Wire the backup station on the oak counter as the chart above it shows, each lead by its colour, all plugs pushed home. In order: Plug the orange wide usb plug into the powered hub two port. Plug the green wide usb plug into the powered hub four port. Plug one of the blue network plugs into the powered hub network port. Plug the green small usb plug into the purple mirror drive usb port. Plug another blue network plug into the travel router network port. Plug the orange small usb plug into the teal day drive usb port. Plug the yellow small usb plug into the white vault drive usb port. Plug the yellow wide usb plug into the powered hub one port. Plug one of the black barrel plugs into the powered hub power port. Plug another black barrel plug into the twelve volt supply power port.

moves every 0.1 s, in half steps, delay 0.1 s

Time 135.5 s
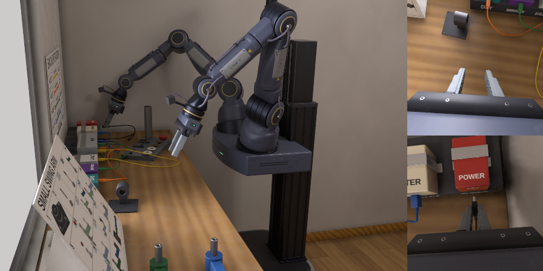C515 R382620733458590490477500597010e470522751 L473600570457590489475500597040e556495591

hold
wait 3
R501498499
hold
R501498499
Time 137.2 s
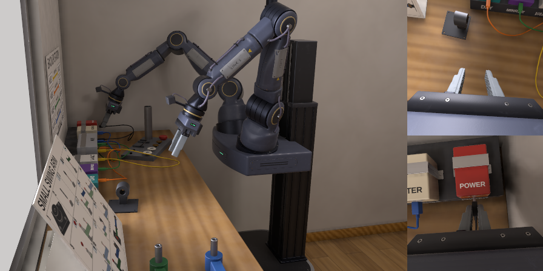C515 R380620733457590490477500597010e469522751 L473600570457590489475500597040e556495591

R496498499
hold
hold
R493498499
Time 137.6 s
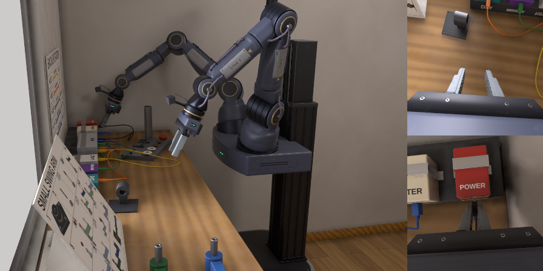C515 R379620733458590490477500597010e468523750 L473600570457590489475500597040e556495591

R489498497
R487498496500500503500
R484498496500500506500
R482498496
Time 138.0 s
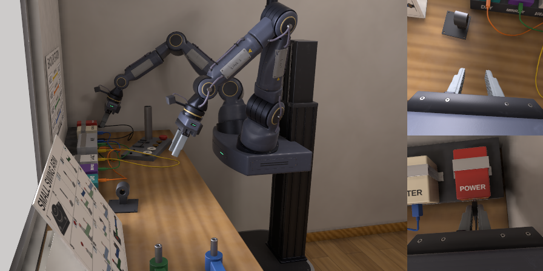C515 R379619732458590490477500597010e468524750 L473600570457590489475500597040e556495591

R480498494
hold
hold
R494498497
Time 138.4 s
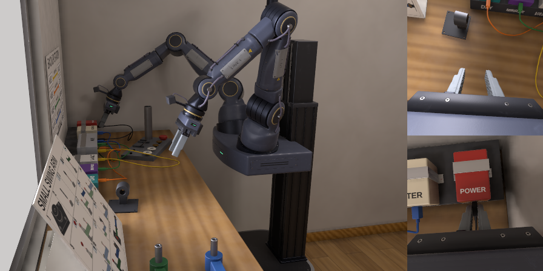C515 R378620732458590490477500597010e467524750 L474600570457590489475500597040e556495591

R501498501500500503500
R503498500
hold
hold
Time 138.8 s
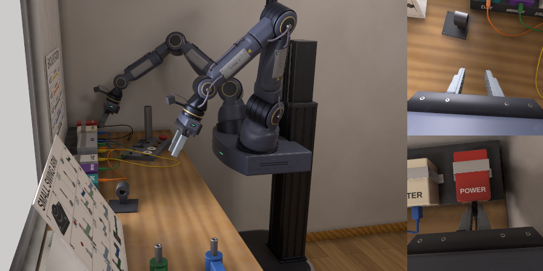C515 R378620732457590490477500597010e467524750 L473600570457590489475500597040e556495591

R501498499500500500510
R501498499500500500506
hold
R503498500
hold
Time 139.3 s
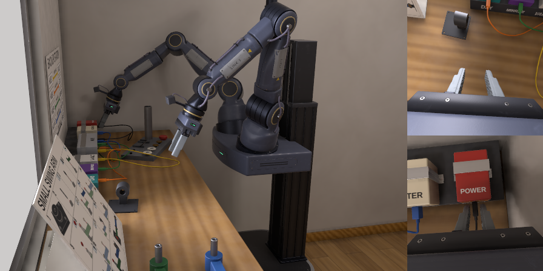C515 R378619732457590490477499597016e467523750 L473600570457590489475500597040e556495591

hold
hold
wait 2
R508484503
R518466504500500500540
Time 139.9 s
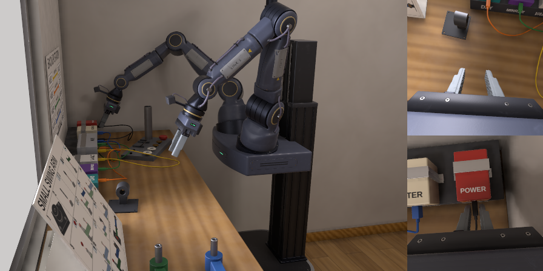C515 R378619732457590490477500597016e468522750 L473600570457590489475500597040e556495591

R533446507500500500540
R547432510500498500540
R564424515500498500540
R576426519499500499530
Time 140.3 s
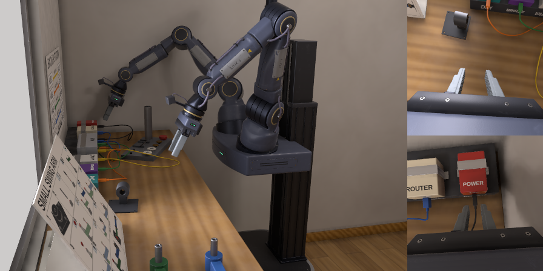C515 R386607734457590490476499597037e480512752 L473600570457590489475500597040e556495591

R578434518
R569446515
R550466513
R534478508
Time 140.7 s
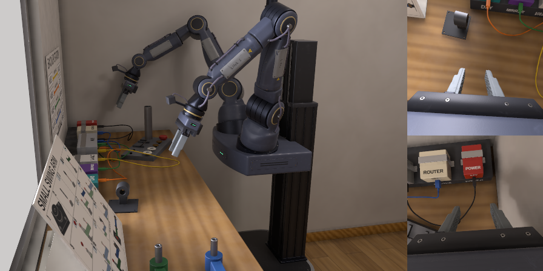C515 R400595737457590490477500597060e493504753 L473600570457590489475500597040e556495591

R517490503
R507496501
hold
hold
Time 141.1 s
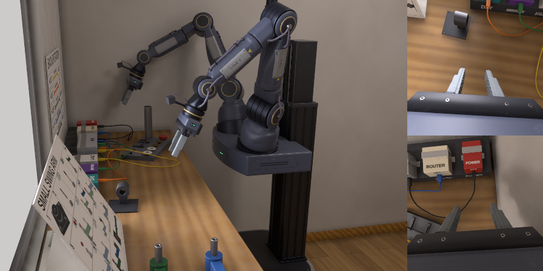C515 R405592738457590490477500597060e498502754 L473600570457590489475500597040e556495591

hold
hold
hold
hold
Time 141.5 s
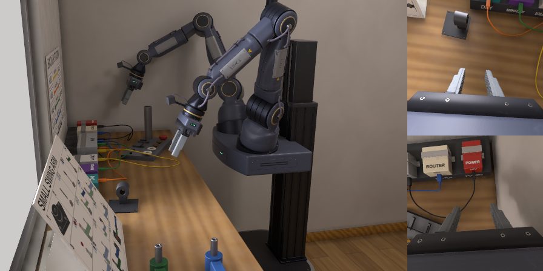C515 R405592738457590490477500597060e498502754 L473600570457590489475500597040e556495591

hold
hold
hold
hold
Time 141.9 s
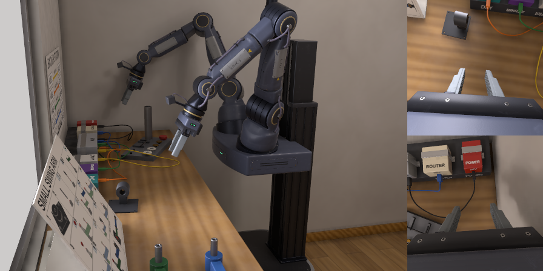C515 R405592738457590490477500597060e498502754 L473600570457590489475500597040e556495591

done
